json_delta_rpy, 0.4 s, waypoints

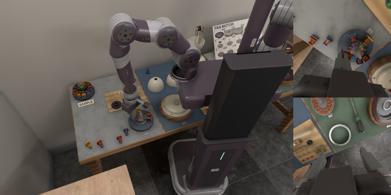R 232 -333 248, 0 0 -100, 0 -100 0, 94. L 8 447 115, 1 0 -100, 71 -71 1, 2. Base. Camera -665 403 967, 68 -3 -73, -8 -100 -3

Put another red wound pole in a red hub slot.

{"right": {"position": {"x": 0.3, "y": 0.6, "z": 0.1}}, "left": {"position": {"x": -5.3, "y": 4.4, "z": -20.0}, "rotation": {"roll": 0.2, "pitch": 0.1, "yaw": 0.2}, "grip": 0.00}, "base": {"forward": 0.1, "left": -0.1, "turn_left": 0.0}}
